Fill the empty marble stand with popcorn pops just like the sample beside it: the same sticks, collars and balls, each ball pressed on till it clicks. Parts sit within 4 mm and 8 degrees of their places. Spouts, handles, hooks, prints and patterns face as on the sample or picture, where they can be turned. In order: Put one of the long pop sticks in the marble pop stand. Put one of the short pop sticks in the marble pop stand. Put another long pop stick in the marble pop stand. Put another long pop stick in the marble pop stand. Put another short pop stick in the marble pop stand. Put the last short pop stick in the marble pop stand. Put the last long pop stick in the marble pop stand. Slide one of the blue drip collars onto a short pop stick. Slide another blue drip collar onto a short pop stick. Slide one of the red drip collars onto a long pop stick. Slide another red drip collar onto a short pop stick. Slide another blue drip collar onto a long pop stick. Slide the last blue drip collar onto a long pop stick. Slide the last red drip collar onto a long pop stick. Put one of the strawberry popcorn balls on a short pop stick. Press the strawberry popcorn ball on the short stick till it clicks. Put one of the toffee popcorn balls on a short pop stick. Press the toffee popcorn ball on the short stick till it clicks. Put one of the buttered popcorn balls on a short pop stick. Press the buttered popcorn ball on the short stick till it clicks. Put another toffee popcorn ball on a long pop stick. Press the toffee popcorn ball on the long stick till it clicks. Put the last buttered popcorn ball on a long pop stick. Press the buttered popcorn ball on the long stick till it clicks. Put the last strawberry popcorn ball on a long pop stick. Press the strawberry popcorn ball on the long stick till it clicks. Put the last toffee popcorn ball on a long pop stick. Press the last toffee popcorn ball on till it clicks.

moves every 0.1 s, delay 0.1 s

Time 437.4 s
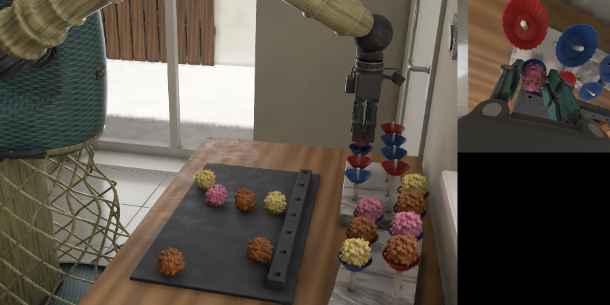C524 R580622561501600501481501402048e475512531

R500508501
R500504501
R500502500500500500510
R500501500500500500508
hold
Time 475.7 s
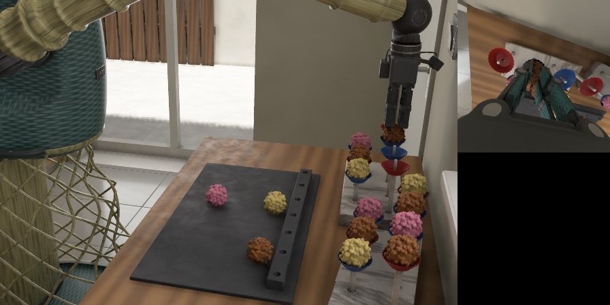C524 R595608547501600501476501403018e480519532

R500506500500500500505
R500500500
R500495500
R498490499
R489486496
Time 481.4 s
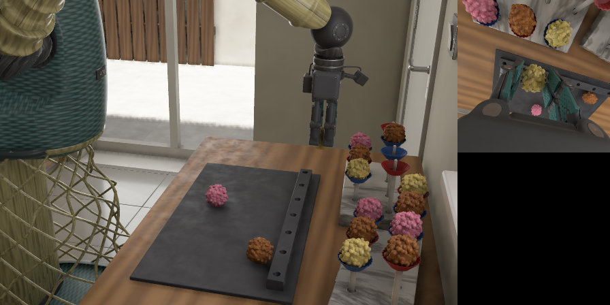C524 R554612537500600501476501403048e452496512

R541482523
R542481524
R542481526
R541482525
R542483524e527522528
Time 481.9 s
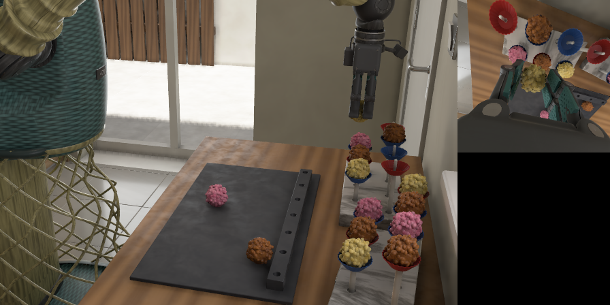C524 R577601550500600501476501403048e467502526

R543485525
R542490524
R536499521
R528508517
R516512509
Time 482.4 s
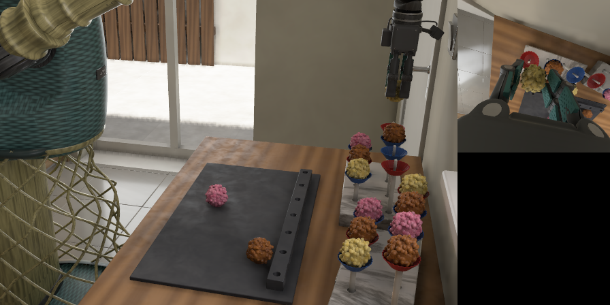C524 R600595563500600501476501403048e482517544

R506512503
hold
R500501500
R500500500
hold
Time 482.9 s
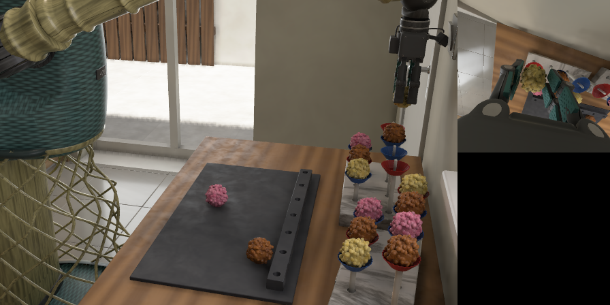C524 R604599566500600501476501403048e486523548

hold
hold
R495505500
R491511500
R489515499
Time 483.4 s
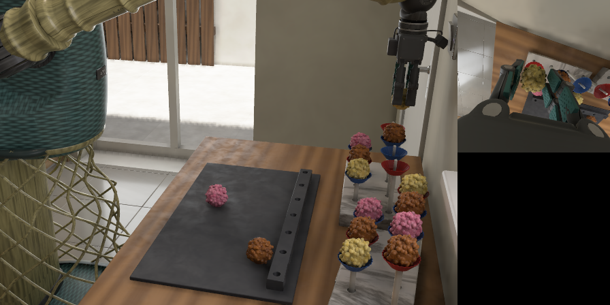C524 R603601566500600501476501403048e486522547

R491518500
R495518500
R498515500
R500513500500500500497e502507495
R500514501
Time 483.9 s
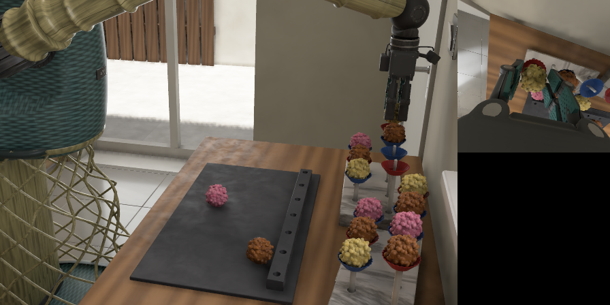C524 R600610566500600501476501403049e485521545

R500512500
R500508501
R499504501
R499502500500500500510
R500500499500500500507
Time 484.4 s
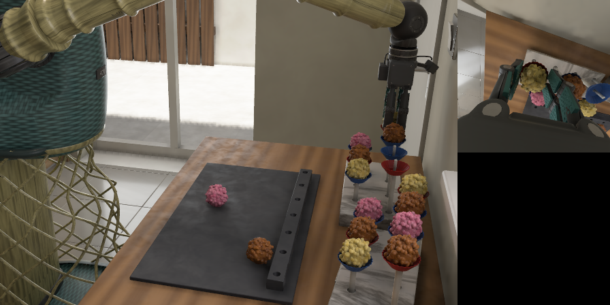C524 R599615566500600501476501403050e486524544

hold
hold
R500498501
R500492501
R500485501
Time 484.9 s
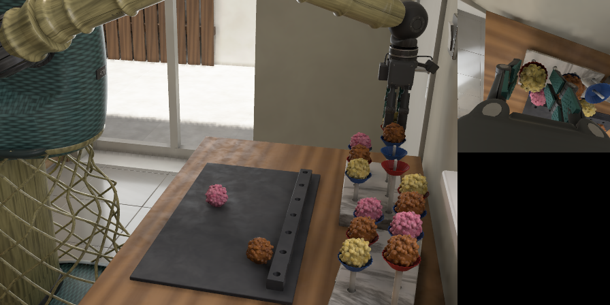C524 R600615566500600501476501403057e486524544

R499480500
R499481500
R500489500
R500497500
hold
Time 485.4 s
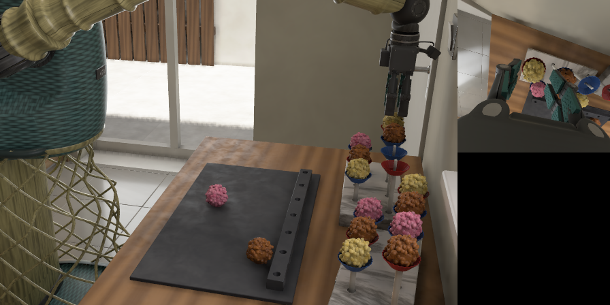C524 R599607566500600501476501403057e484521544

R500499500500500500461
hold
hold
hold
hold
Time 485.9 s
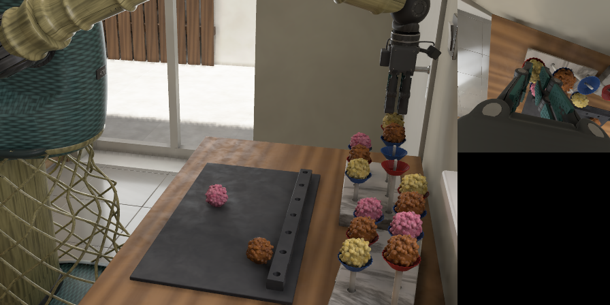C524 R600607566500600501476501403018e484521544

R500502500
R500504500
R500506500
R500507500
R499509501
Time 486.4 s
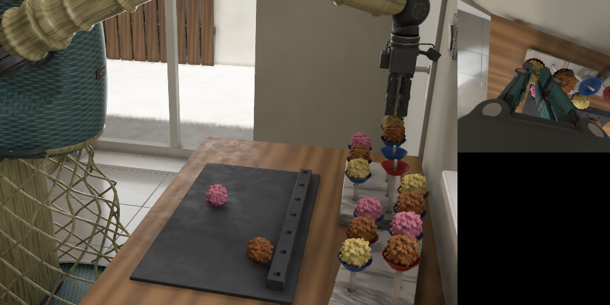C524 R600608566500600501476501403018e485521544

R500512501500500500500
R500512500
hold
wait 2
R500505500500500500505
R500500500
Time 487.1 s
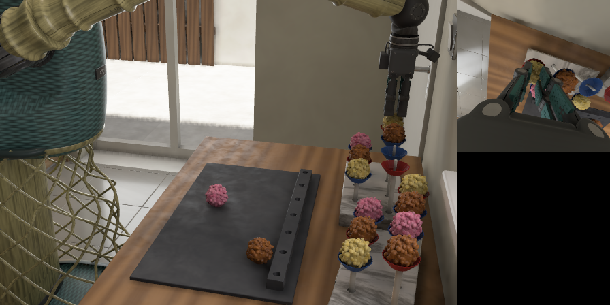C524 R599608566501600501476501403018e485521544

R499494499
R495489499
R482487495e488482486
R468490490
R457498485
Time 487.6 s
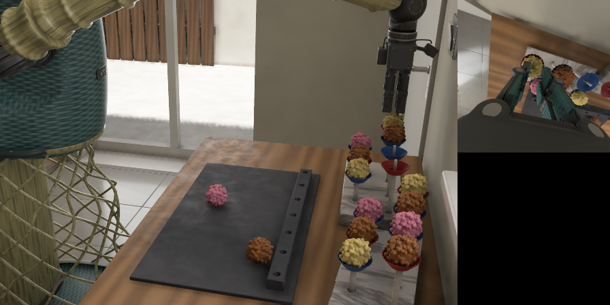C524 R596605565501600501476501403023e481516541

R452506483
R450511484
R449513483500500501536e470478471
R449514483e471481472
R450514482e472482475
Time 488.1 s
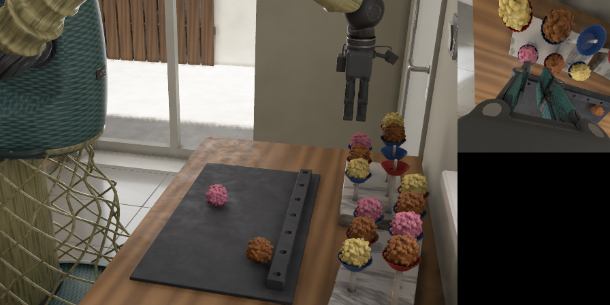C524 R570608556502600501476501403024e465500526

R450514483e472484477
R450514484e472486479
R450514484e472486481
R450514483e473487481
R450514483e473489482
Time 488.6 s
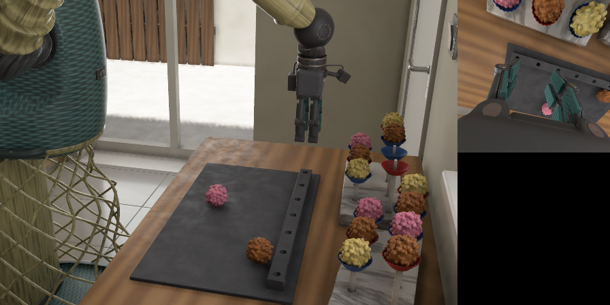C524 R543617546502600501476501403059e448490514

R451514483e473490484
R451514483e473491485
R450514483e474491486
R450514483e475492487
R452515484e476493489
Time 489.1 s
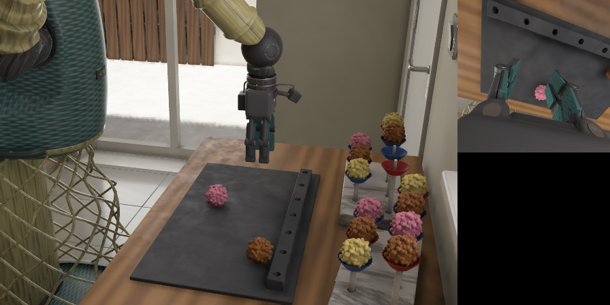C524 R515625537501600501476501403059e433484504

R458516486
R465517489
R478514493
R489511497
R496506499
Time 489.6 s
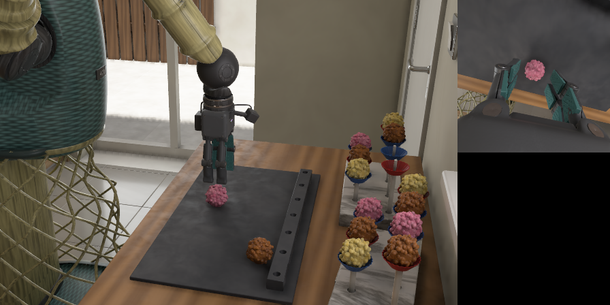C524 R494634530501600501476501403059e424482501

hold
hold
hold
hold
R501500500
R501500501
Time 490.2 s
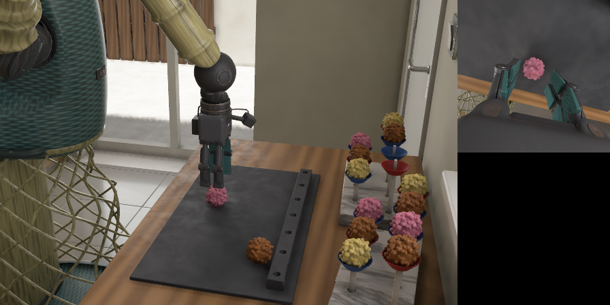C524 R493635529501600501476501403059e425482501

hold
hold
R500500500
hold
R500503500
R501509500
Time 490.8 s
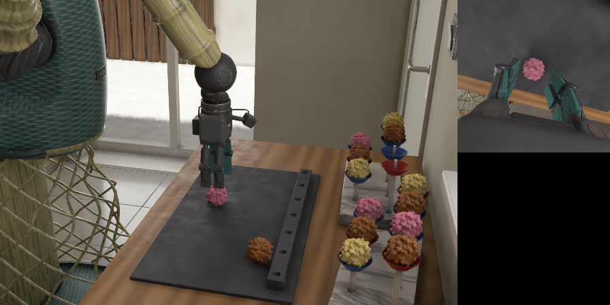C524 R493635529501600501476501403059e425482501

R501515500e512509498
R501519500e515510499
R500519500e515509502
R500515500e512507503
R500509501e508504503
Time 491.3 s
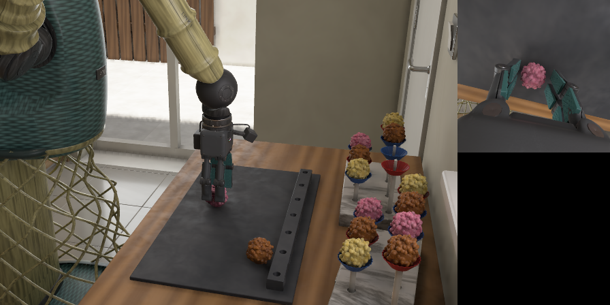C524 R494644529500600501476501403059e432486501

R500504501e504501502
Re502500501
hold
R500500500500500500487
hold
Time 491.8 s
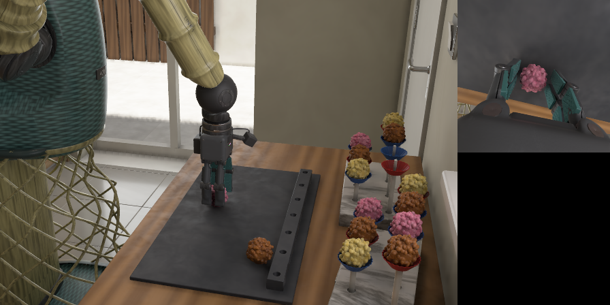C524 R494646529501600501476501403059e434487502

hold
hold
hold
hold
R500495500
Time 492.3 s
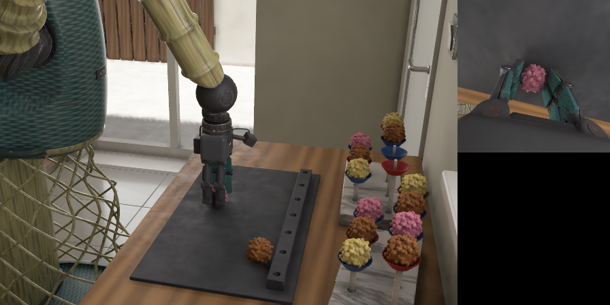C524 R494646529501600501476501403048e434487502

R502488500
R510479501
R520473501
R532472501
R541473500e502506495
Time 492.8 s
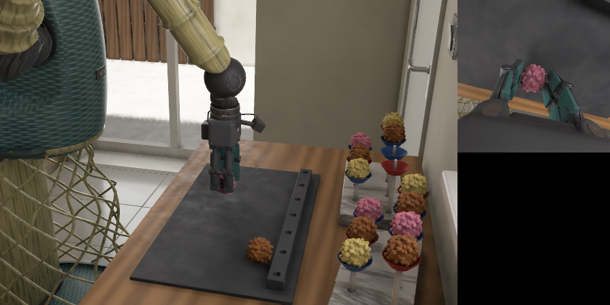C524 R500636529501600501476501403047e430485501

R546475500
R548478500
R549480501e519510504
R549480501e519512504
R548481500e520511507
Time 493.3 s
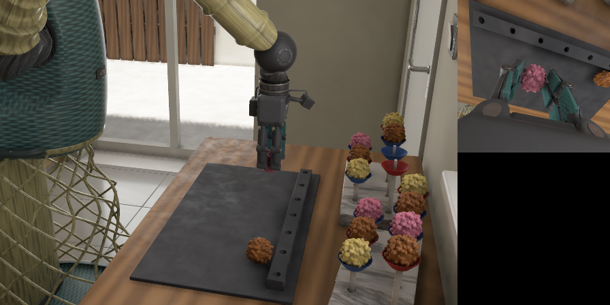C524 R526623529500600501476501403047e436489501

R548481500e522511509
R548480501e523511511
R549480501e524513512
R549481500
R548481500
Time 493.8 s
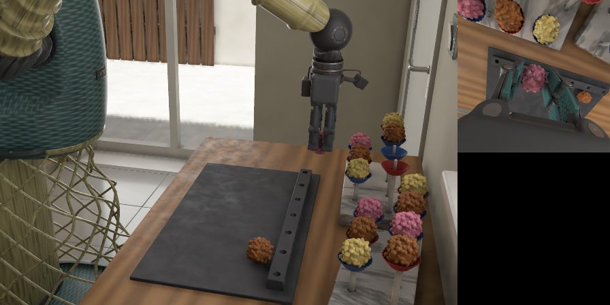C524 R553612529500600501476501403047e448496506

R548480500
R548480501e528519517
R549481501e530523518
R548482500e531524521
R543486500e529524521
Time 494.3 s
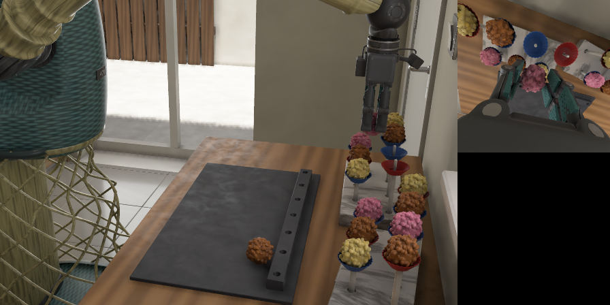C524 R580602529500600501476501403047e464506516

R537491501
R525499501
R513504500
R504504500
hold
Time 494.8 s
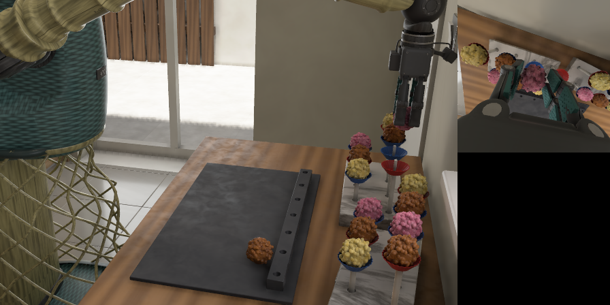C524 R594600529500600501476501403047e476518525

R500499500
hold
R499501500
R496505500
R492510500
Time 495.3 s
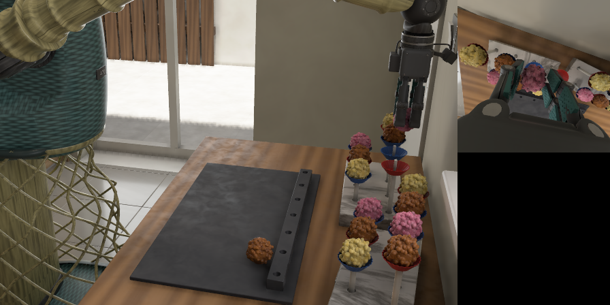C524 R594600529501600501476501403047e476518525

R491515500
R493517499
R496517500
R498516500
R500514500
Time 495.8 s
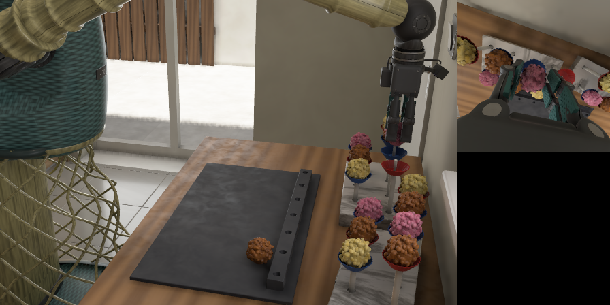C524 R591609529501600501476501403048e475518522

R500513500500500500497
R500511501
R500509501
R500505501500500500505
R499502501500500500510
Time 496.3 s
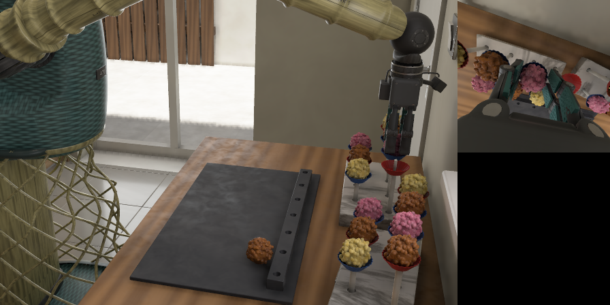C524 R591615529501600501476501403049e476520522

R499500500500500500507e500502497
R500500500e500503497
hold
R500498500
R499491501
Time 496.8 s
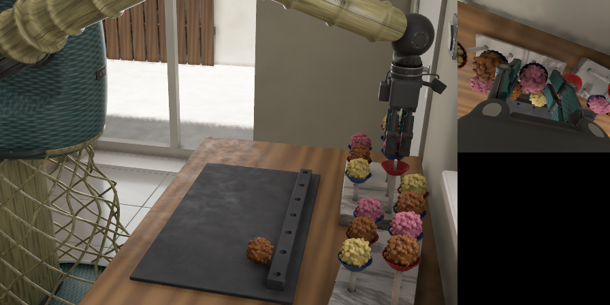C524 R591616529501600501476501403057e476521522

R499485501
R499481500
R500481500
R500487500
hold
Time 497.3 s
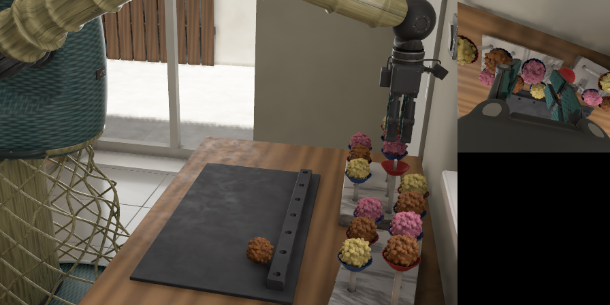C524 R591607529501600501476501403057e474518522

hold
R500501500500500500461
hold
hold
R500499501
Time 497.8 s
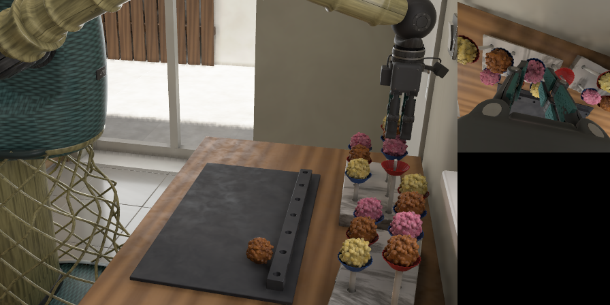C524 R591607529501600501476501403021e474517522

hold
R500501500
R500504500
R500506500
R500507501
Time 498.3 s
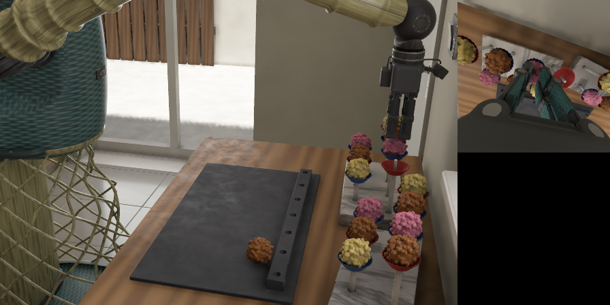C524 R591608529501600501476501403018e475518522

R499509501
R500512500
hold
R500511500
hold
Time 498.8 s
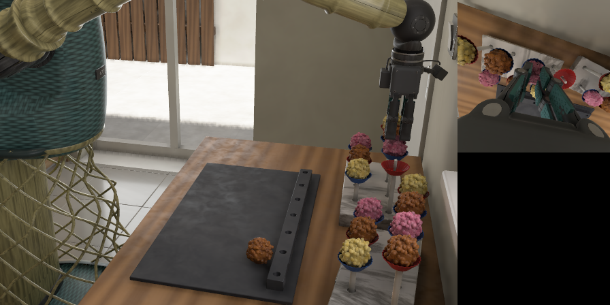C524 R591608529501600501476501403018e475518522

hold
R500505500500500501505
R500500499
R499495499
R496489498
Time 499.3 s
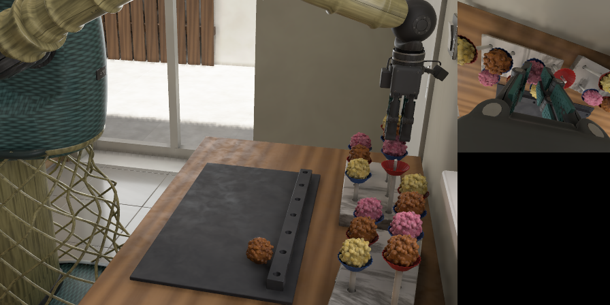C524 R591608529500600501476501403023e475518523

R486487491e487488487
R476491483e479483478
R467498475e472481472
R461506471500500500536
R459511471
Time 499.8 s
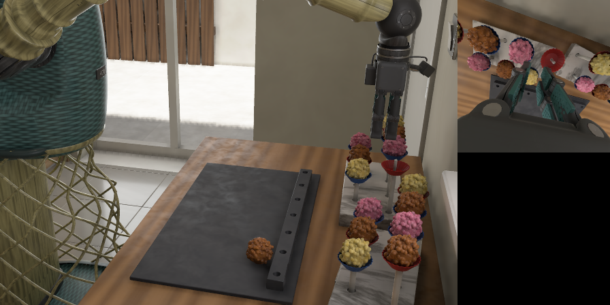C524 R578605520501600501476501403023e466511514

R459513471
R459514471
R459515471e469495471
R459515470e469498470
R459514471
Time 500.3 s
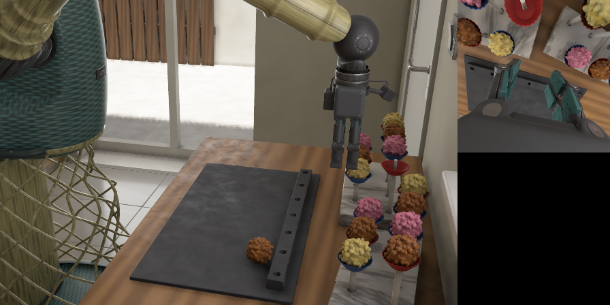C524 R556613503501600501476501403059e448504498

R459514471
R460514471
R460514471
R460515471e468503476
R460517472
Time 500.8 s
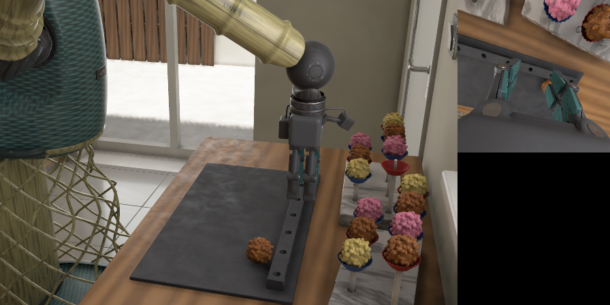C524 R533621487501600501476501403059e431503484

R462519473
R467521477
R475521483
R485518490e493509490
R495512496e498508494
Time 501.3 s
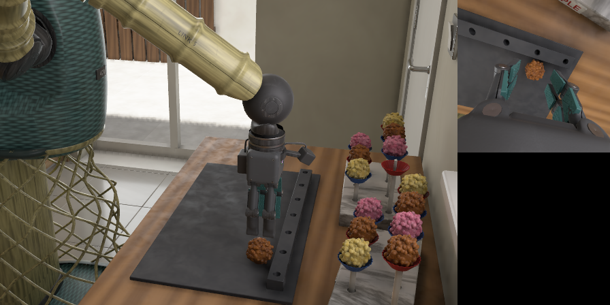C524 R516633474501600501476501403059e417506474

R498507499e501504498
Re501501500
hold
hold
R500506501
